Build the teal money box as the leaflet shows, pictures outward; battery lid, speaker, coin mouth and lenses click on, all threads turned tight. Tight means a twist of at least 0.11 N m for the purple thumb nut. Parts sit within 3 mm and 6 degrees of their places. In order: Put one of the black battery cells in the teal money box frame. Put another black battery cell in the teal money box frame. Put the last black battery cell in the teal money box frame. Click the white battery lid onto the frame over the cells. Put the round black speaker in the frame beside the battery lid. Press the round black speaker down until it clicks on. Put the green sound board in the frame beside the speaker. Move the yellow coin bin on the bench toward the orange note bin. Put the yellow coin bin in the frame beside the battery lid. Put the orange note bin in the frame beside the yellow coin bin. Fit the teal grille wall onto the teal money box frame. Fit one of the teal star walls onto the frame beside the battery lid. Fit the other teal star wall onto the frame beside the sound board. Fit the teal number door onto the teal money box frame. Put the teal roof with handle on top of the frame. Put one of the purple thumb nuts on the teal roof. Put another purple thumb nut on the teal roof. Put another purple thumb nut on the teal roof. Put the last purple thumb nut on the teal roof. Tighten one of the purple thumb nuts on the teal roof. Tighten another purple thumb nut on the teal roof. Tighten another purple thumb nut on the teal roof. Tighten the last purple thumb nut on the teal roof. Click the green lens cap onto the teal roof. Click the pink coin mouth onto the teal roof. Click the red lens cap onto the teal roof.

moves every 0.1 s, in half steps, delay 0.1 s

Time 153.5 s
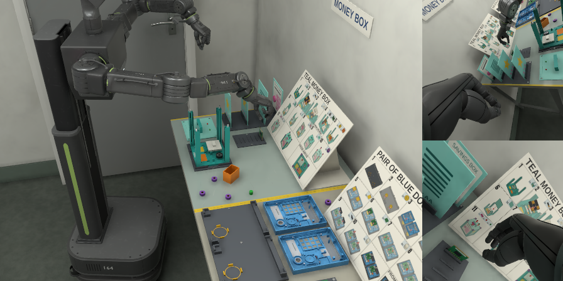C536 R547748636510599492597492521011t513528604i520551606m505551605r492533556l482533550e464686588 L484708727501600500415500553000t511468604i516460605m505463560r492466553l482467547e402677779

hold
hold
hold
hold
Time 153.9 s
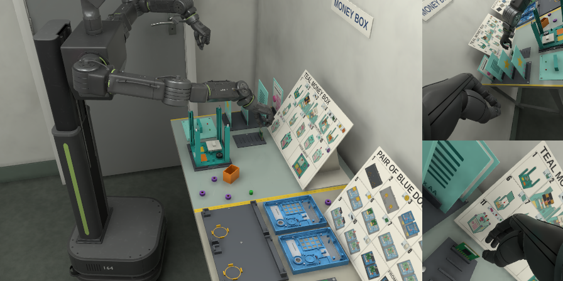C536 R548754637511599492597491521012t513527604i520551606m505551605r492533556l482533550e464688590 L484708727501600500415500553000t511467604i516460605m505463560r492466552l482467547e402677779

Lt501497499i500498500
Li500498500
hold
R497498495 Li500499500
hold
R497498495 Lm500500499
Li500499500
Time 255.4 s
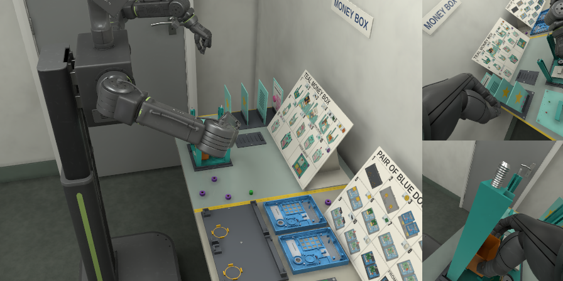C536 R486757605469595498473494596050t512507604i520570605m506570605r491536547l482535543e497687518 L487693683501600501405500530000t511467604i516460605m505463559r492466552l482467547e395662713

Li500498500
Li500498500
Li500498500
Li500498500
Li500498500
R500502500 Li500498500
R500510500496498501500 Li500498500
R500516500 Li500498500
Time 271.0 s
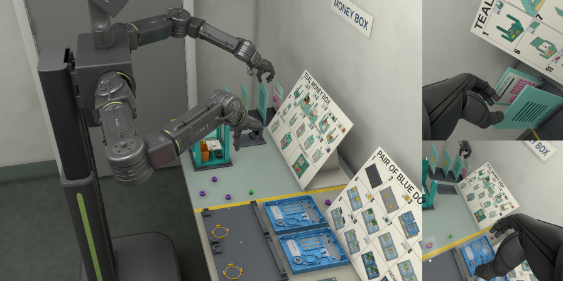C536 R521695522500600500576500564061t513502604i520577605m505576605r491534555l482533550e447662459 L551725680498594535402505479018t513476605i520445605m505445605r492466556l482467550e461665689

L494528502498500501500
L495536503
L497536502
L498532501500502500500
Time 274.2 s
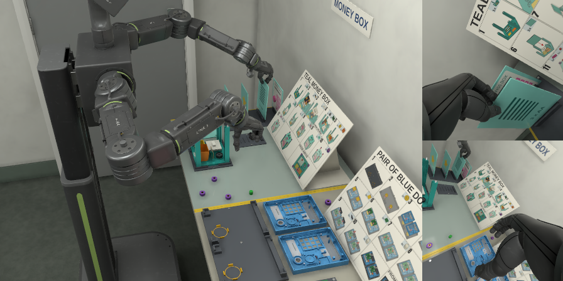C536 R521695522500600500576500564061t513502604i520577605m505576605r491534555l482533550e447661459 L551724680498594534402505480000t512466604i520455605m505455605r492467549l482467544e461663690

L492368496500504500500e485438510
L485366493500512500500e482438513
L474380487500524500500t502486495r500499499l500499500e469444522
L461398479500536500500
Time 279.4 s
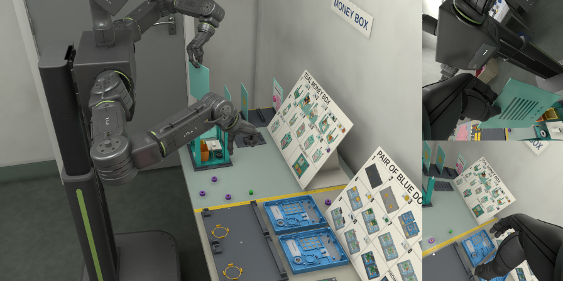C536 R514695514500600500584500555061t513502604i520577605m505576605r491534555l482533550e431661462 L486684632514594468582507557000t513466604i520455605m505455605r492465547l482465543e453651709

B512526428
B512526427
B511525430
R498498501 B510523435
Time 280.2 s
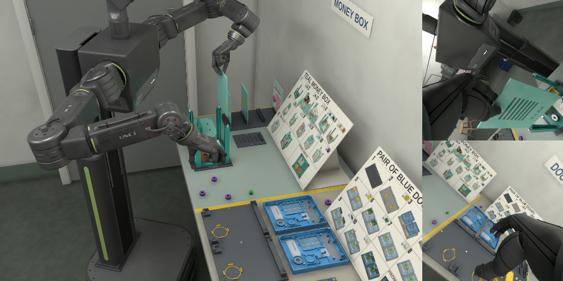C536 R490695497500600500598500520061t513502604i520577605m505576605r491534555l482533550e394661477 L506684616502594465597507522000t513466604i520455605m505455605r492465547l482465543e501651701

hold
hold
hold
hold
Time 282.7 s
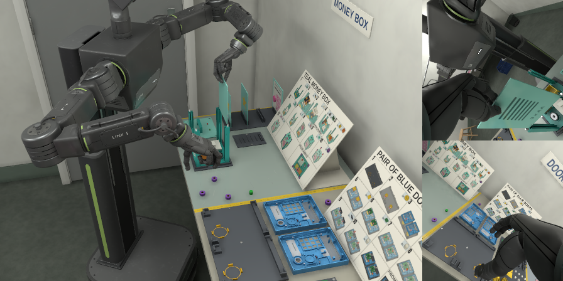C536 R488695496500600500598500519061t513502604i520577605m505576605r491534555l482533550e393661478 L506692616500593464598508520000t513466604i520455605m505455605r492465547l482465543e502655702

hold
hold
hold
L497516502
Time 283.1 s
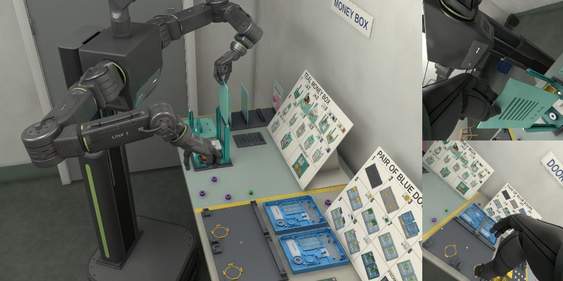C536 R488695496500600500598500519061t513502604i520577605m505576605r491534555l482533550e393661478 L506694616500593464598508520000t513466604i520455605m505455605r492465547l482465543e502655702

L497534502
L498550504499498498500
L498558504e500512500
L498570504
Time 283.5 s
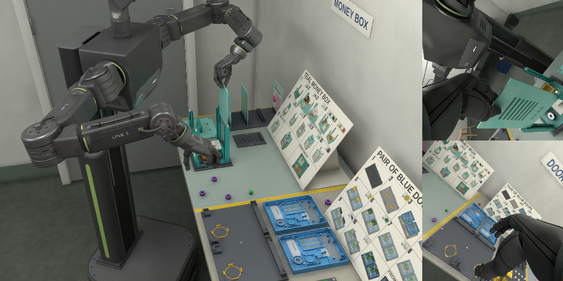C536 R488695496500600500598500519061t513502604i520577605m505576605r491534555l482533550e393661478 L506699616500593464598508520000t513466604i520455605m505455605r492465547l482465543e502658702

L497580502m500507496r500499499
L498588501
L498590501
L498590501
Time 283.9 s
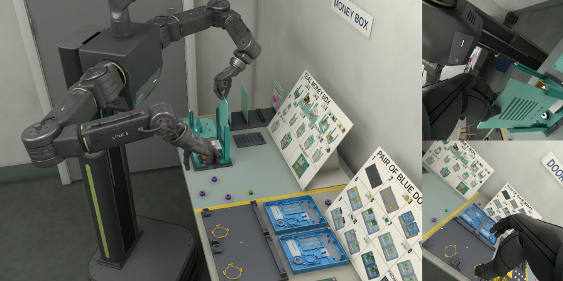C536 R488695496500600500598500519061t513502604i520577605m505576605r491534555l482533550e393661478 L506713616500593463598508520000t513466605i520455605m506455605r492464547l482465543e503662701

L498588504
L498574504e508520490
L498558504502500499500e508514490
L498544504
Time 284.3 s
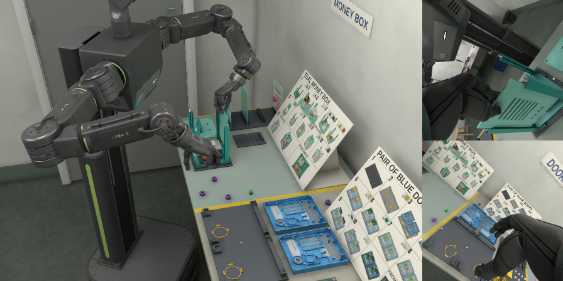C536 R488695496500600500598500519061t513502604i520577605m505576605r491534555l482533550e393661478 L506727616500593463598508520000t513466605i520455605m506455605r492464547l482465543e504666700

L498532504
L498520504
hold
hold
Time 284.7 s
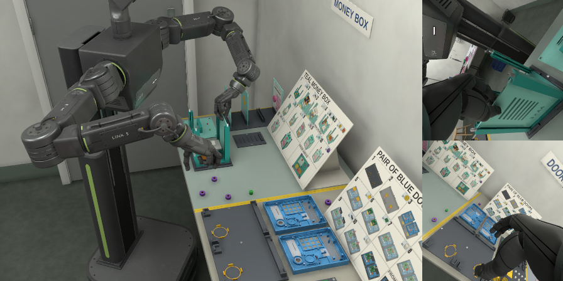C536 R488695496500600500598500519061t513502604i520577605m505576605r491534555l482533550e393661478 L506732616500593464598507520000t512466605i520456605m506455605r492464547l482465543e505668699

Lt504486495i499506498
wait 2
Lt502493498i499503499m499504499
Lt499500500i499500500m500501500
Lt500501500i500499500m500499500
Lt500501500i500498500m500498500
Lt501502499i500498499m500497499
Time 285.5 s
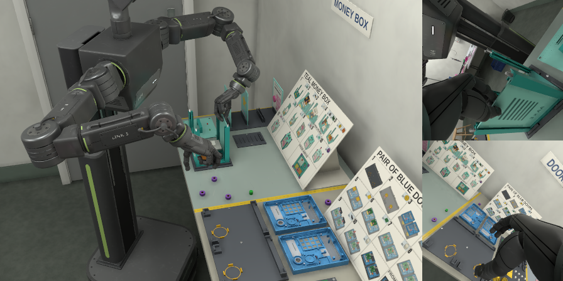C536 R488695496500600500598500519061t513502604i520577605m505576605r491534555l482533550e393661478 L506733616501593464598507520001t512468605i520454606m506454605r492464547l482465543e505668699

Lt501502500i500497500m500497500
Lt500506500i500493500m500494500r500500502l500500501
Lr500501503l500502504
Lt500504500r500502506l500501503
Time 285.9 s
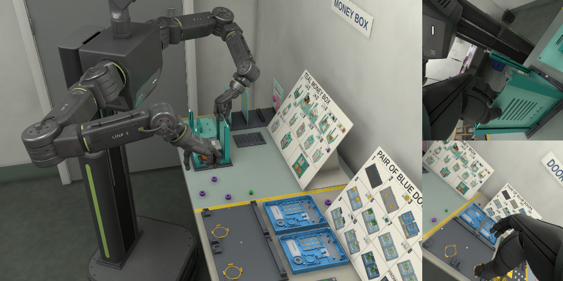C536 R488695496500600500598500519061t513502604i520577605m505576605r491534555l482533550e393661478 L506733616501593464598507520009t512472605i520450605m506449605r492464547l482465544e505668699

Lr500501503
Lr500500502l501501503
Lr500500502
L498492501
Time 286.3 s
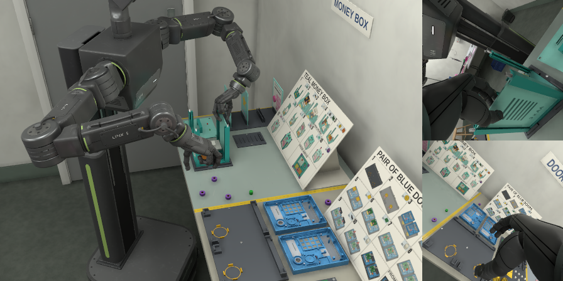C536 R488695496500600500598500519061t513502604i520577605m505576605r491534555l482533550e393661478 L506733616501593464598507520014t512474605i520447605m505447605r492466552l482467547e505668699

L498482501l500500502
L498474501r500500502
L498472501
L497464502
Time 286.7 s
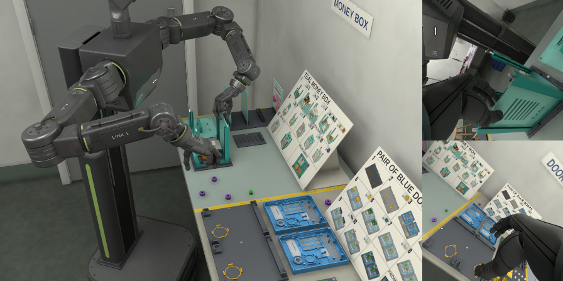C536 R488695496500600500598500519061t513502604i520577605m505576605r491534555l482533550e393661478 L506730616501593464598507520014t512474605i520447605m505447605r492466554l482467550e504667700

L498452501r500500501
L498444501
L498442501
L498454501
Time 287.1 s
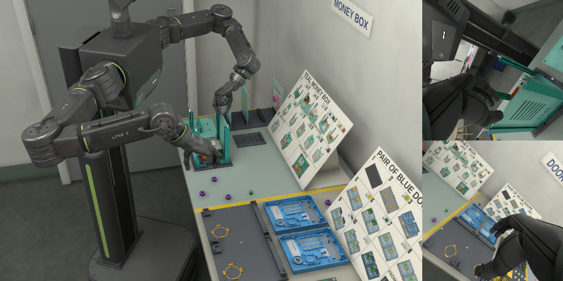C536 R488695496500600500598500519061t513502604i520577605m505576605r491534555l482533550e393661478 L506722616501593464598507520015t512474605i520447605m505447605r492466555l482467550e503664701

hold
L498488501
hold
hold
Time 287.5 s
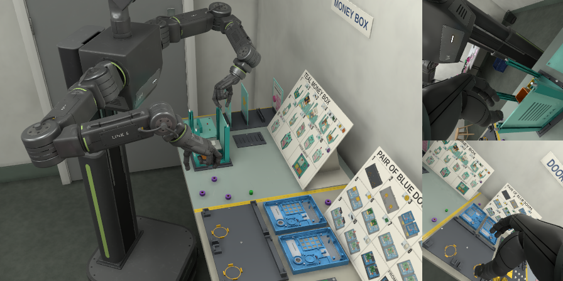C536 R488695496500600500598500519061t513502604i520577605m505576605r491534555l482533550e393661478 L506717616501593464598507520015t512474605i520447605m505447605r492466555l482467550e503663701

hold
B497502503
B489509513
B478519526
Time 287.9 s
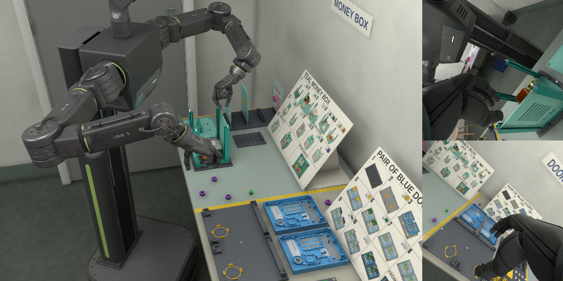C536 R489696498500600501598500520061t513502604i520577605m505576605r491534555l482533550e393661479 L505718618501594465597507522015t512474605i520447605m505447605r492466555l482467550e500663705

B468528537
B460534545
B456537550
B456536550
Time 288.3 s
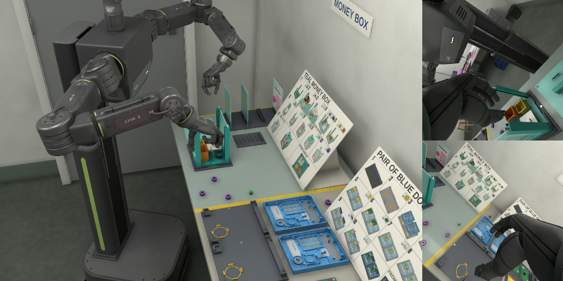C536 R490694529500600500595500533061t513502604i520577605m505576605r491534555l482533550e398661496 L490717650506593464594507534015t512474605i520447605m505447605r492466555l482467550e475663734

B461532545
B468526537
B478518525
B490509512
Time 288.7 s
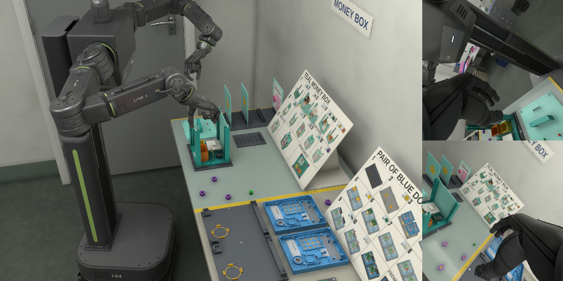C536 R488694554500600500590500543061t513502604i520577605m505576605r491534555l482533550e401661511 L475717674510593465589507545015t512474605i520447605m505447605r492466555l482467550e451663755

hold
hold
hold
hold
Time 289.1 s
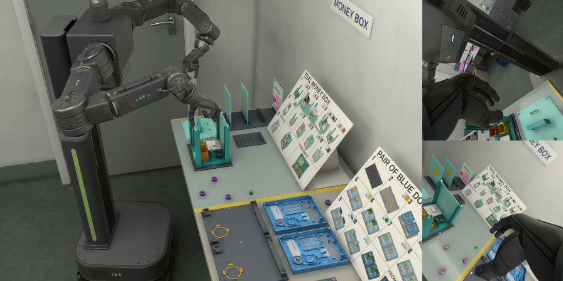C536 R489695553500600501590500543061t513502604i520577605m505576605r491534555l482533550e402661511 L476718674510593466589507545015t512474605i520447605m505447605r492466555l482467550e450663756

hold
hold
hold
hold
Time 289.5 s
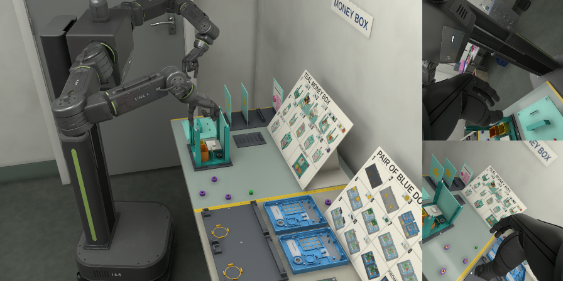C536 R488695554500600500590500543061t513502604i520577605m505576605r491534555l482533550e401661511 L475717675510593465589507545015t512474605i520447605m505447605r492466555l482467550e450663756

hold
hold
hold
hold
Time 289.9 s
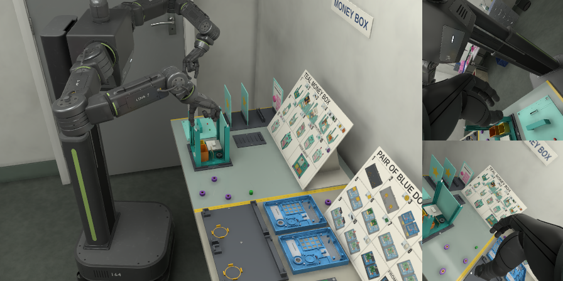C536 R488695554500600500590500543061t513502604i520577605m505576605r491534555l482533550e401661511 L475717674510593466589507545015t512474605i520447605m505447605r492466555l482467550e450663756

L503500500502488499500t500501500i500499500m500499500
L509502499505474497500t500502500i500498500m500498500
L513502498508462497500
L513502498509456496500
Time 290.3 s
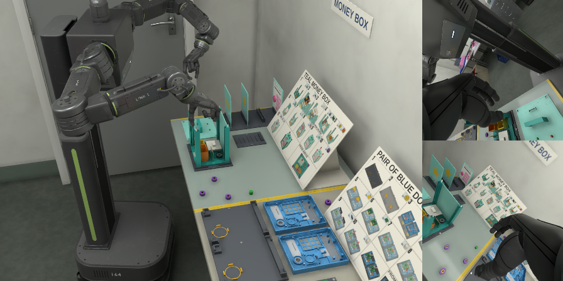C536 R488695554500600500590500543061t513502604i520577605m505576605r491534555l482533550e401661511 L476718674515594469583505555017t512476605i520445605m506446605r492466555l482467550e448663757

L515502497509454496500
L515504497510452498500
L518504497509452499500
L518504497509452499500
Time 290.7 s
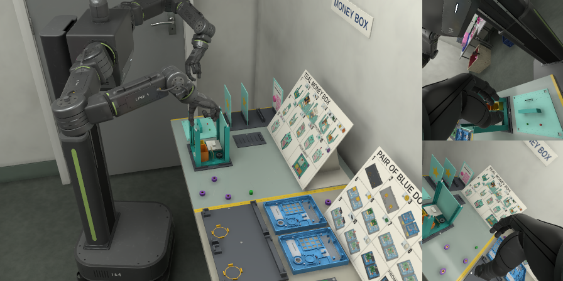C536 R488695554500600500590500543061t513502604i520577605m505576605r491534555l482533550e401661511 L479719674523595480565500576018t512476605i520445605m506445605r492466555l482467550e446663759

L518502497508452501500e494488502
L518502497508452501500e500484500
L519502496507450503500
L519504496507450503500
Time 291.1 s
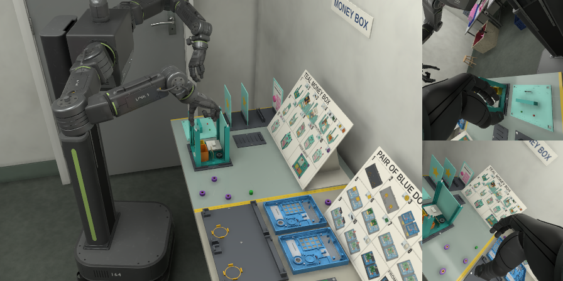C536 R488695554500600500590500543061t513502604i520577605m505576605r491534555l482533550e401661511 L483719674526596492542496591018t512476605i520445605m506445605r492466555l482467550e445660759

L519504496505450504500
L519504496505452504500
L520502498503452505500
L519502499503450505500
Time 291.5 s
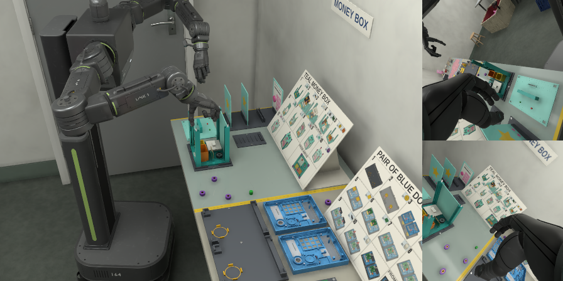C536 R488695554500600500590500543061t513502604i520577605m505576605r491534555l482533550e401661511 L487720674524597503515494599018t512476605i520445605m506445605r492466555l482467550e446660758

L519502499502450506500
L519504496502450506500
L520504498502450506500
L520504498499450506500e515492490
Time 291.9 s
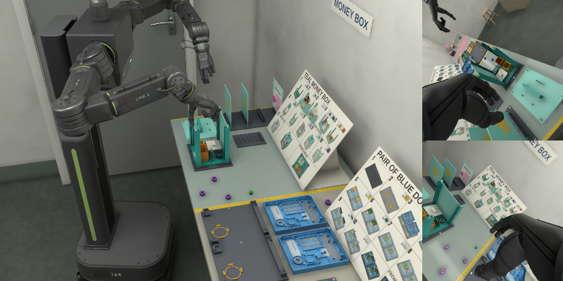C536 R488695554500600500590500543061t513502604i520577605m505576605r491534555l482533550e401661511 L490721673519598510486492599018t512476605i520445605m506445605r492466555l482467550e448659757

L520502498498450504500e515494490
L519502499498452504500
L520502501496452505500
L520504501496450505500
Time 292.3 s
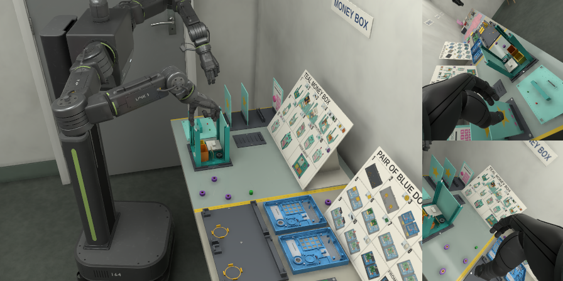C536 R488695554500600500590500543061t513502604i520577605m505576605r491534555l482533550e401661511 L494722673512598514459492591018t512476605i520445605m506445605r492466555l482467550e451659755

L522504500495450503500
L522504500495450503500
L520504501494450502500
L520504501494450502500
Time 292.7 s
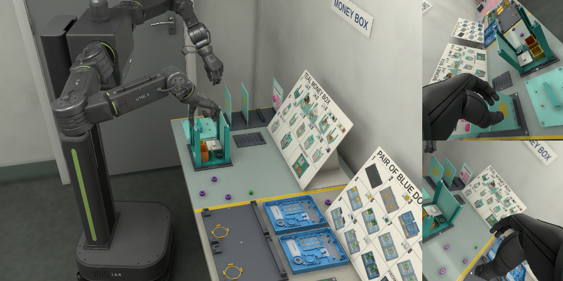C536 R488695554500600500590500543061t513502604i520577605m505576605r491534555l482533550e401661511 L497723673506599514435493576018t512476605i520445605m506445605r492466555l482467550e453661753

L520504501493452500500
L520504501492452499500
L520502501492452499500e517508486
L517504500492450499500e519506485
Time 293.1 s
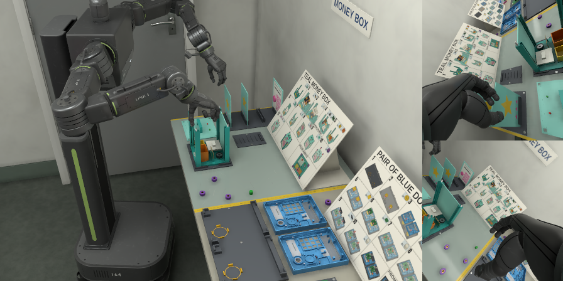C536 R488695554500600500590500543061t513502604i520577605m505576605r491534555l482533550e401661511 L501723673502599510417496555018t512476605i520445605m506445605r492466555l482467550e455663752

L519502499492450496500
L520504501492450496500
L520502501491452494500
L518504502493452493500
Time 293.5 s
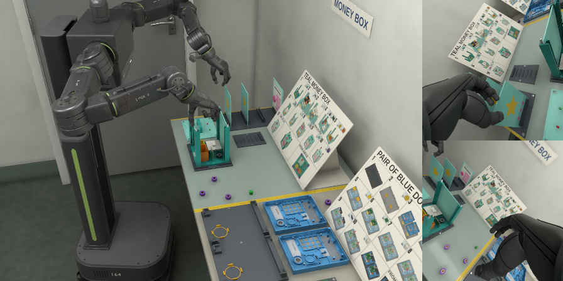C536 R488695554500600500590500543061t513502604i520577605m505576605r491534555l482533550e401661511 L505724673502600506404500529018t512476605i520445605m506445605r492466555l482467550e459664748

L518504502493452493500
L517504500493452490500e527506472
L517504500493452490500e532488463
L517504500495452489500e534482462
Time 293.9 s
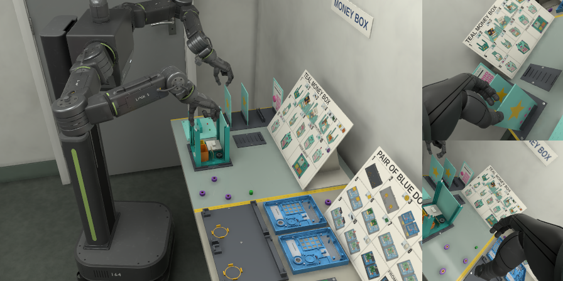C536 R488695554500600500590500543061t513502604i520577605m505576605r491534555l482533550e401661511 L508725672505600502400505502018t512476605i520445605m506445605r492466555l482467550e463666744

L514502500496458491500e533478460
Re504498499 L513502501497466492500e530466462
L506502501498478494500e521468473
hold
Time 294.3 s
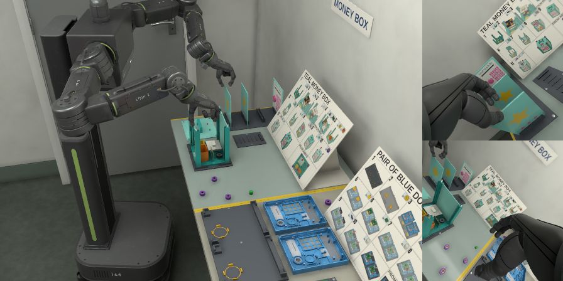C536 R488695554500600500590500543061t513502604i520577605m505576605r491534555l482533550e401661511 L511726672509600502402510481018t512476605i520445605m506445605r492466555l482467550e468661738

L500500503
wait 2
L498498501
L500506500
L502520499e510492486
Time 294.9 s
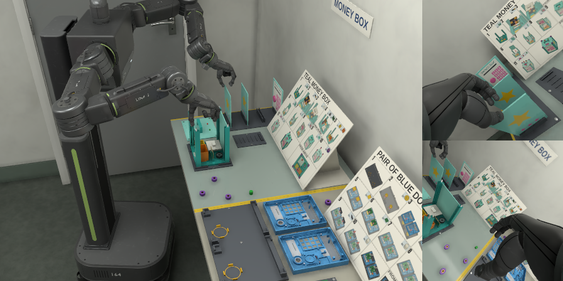C536 R488695554500600500590500543061t513502604i520577605m505576605r491534555l482533550e401662511 L511726672510599502403510479018t512476605i520445605m506445605r492466555l482467550e468660737

L504530499501502502500e512492482
L504534499e514488478
L500532500e510498483
L500530503e510496483
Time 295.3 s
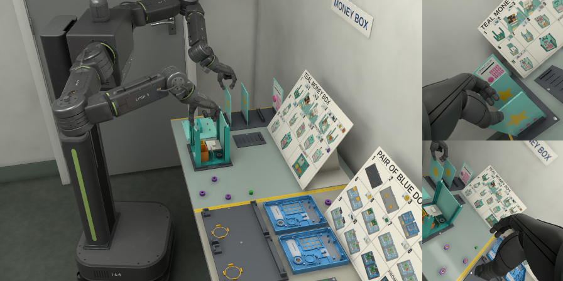C536 R488695554500600500590500543061t513502604i520577605m505576605r491534555l482533550e401661511 L512731672509600503403510480018t512476605i520445605m506445605r492466555l482467550e470659734

L498522501e508496487
Le506498488
L498506501
hold
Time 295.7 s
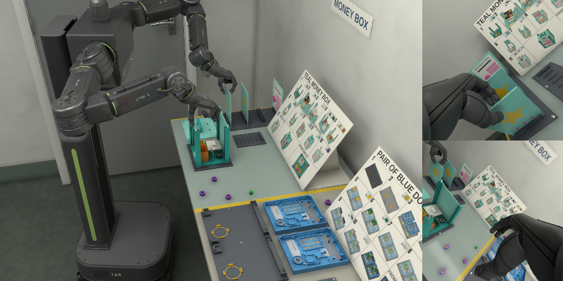C536 R488695554500600500590500543061t513502604i520577605m505576605r491534555l482533550e401661511 L512734672509600502403510480018t512476605i520445605m506445605r492466555l482467550e471658733

Lt500496500i500503500m500503500
Lt500494500i500505500m500505500
Li500505500m500505500
Lt500494500i500506500m500505500
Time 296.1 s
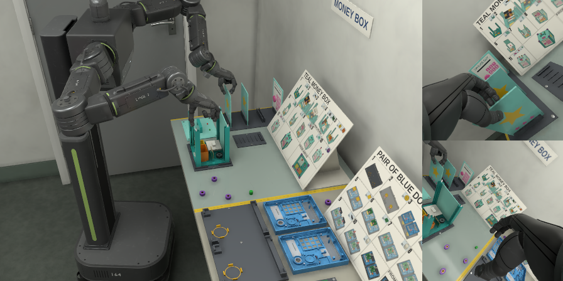C536 R488695554500600500590500543061t513502604i520577605m505576605r491534555l482533550e401661511 L512734672509600502403510480011t512472605i520448606m506448605r492466555l482467550e471658733

Lt500495500i500506500m500505500
Lt500495500i500506500m500505500
Lt500495500i500506500m500506500
Lt500497499i499502499m500501499
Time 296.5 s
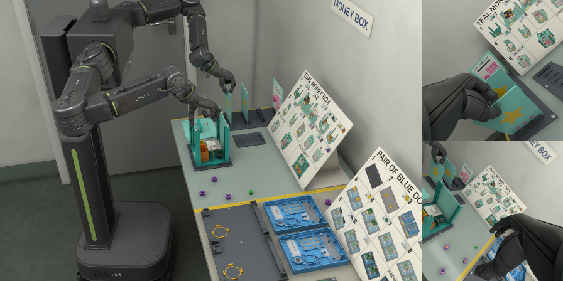C536 R488695554500600500590500543061t513502604i520577605m505576605r491534555l482533550e401661511 L512734672509600502403510480001t512468605i520454606m506454606r492466555l482467550e471658733

Lt501492497i499503498m499503498r500500499l500500499
Lt502487495i498506497m499504497r500500497l501500498
Lt502485494i499505497m499505497
Lt502484494i499506497m500506498l501500498
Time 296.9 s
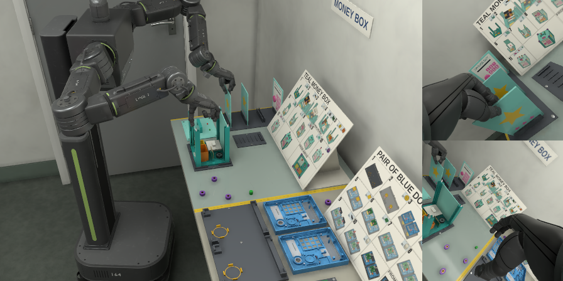C536 R488695554500600500590500543061t513502604i520577605m505576605r491534555l482533550e401661511 L512734672509600502403510480000t512467605i520456606m505455605r492466553l483467548e471658733

Lt502483494i499506497m500506498r500500498l501500498
Lt502484494i499506497r500500498
Li498506497r500500498l500500498
hold
Lr500500498l500500498
L497488502
L497470502
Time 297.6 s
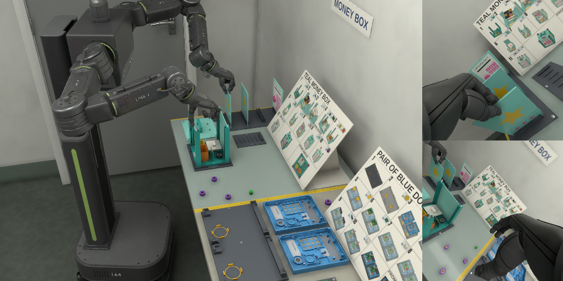C536 R488695554500600500590500543061t513502604i520577605m505576605r491534555l482533550e401661511 L512734672509600503403510480000t512467605i519457606m505456605r492466550l482467545e471658733

L495456496500506500500i499506497r500499498l500499499
L490452485500516500500
L483452473500528500500
L478452464498540501500e488466511
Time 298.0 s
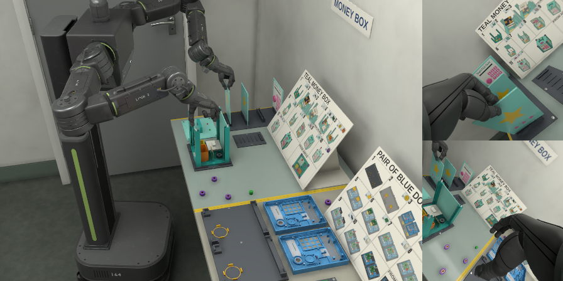C536 R488695554500600500590500543061t513502604i520577605m505576605r491534555l482533550e401661511 L511727670509600502401510487000t512467605i520458606m505456605r492465548l482466544e470654734

L474450460498546501500
L472450456498548501500i499504498r499499499l500499499
L472448456500548500500
L472448456500550500500
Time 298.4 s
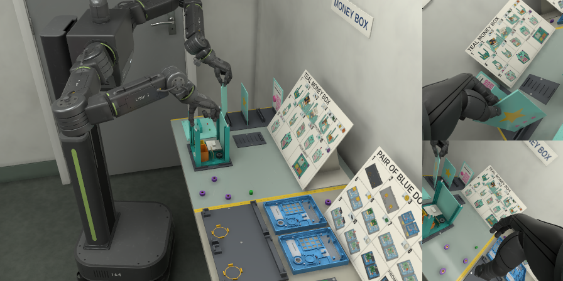C536 R488695554500600500590500543061t513502604i520577605m505576605r491534555l482533550e401661511 L507719662509600499401509513000t512467605i520458605m506455606r491465547l482465543e468649736

L472448456500550500500e488464504
L472450456498550501500e488462501
L473450455498548501500
L472450453498548501500
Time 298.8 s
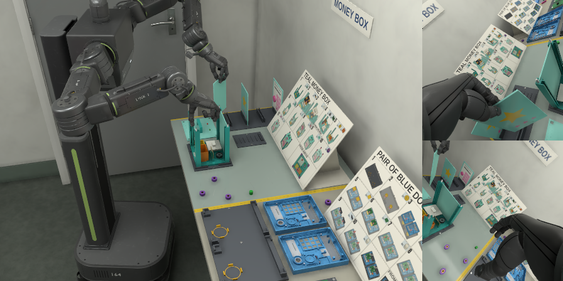C536 R488695554500600500590500543061t513502604i520577605m505576605r491534555l482533550e401661511 L502710655508600497409509541000t512467605i520458605m506455606r491465547l482465543e466643736

L472448453500548500500
L472448456500550500500
L472448456500550500500
L472448456498548501500
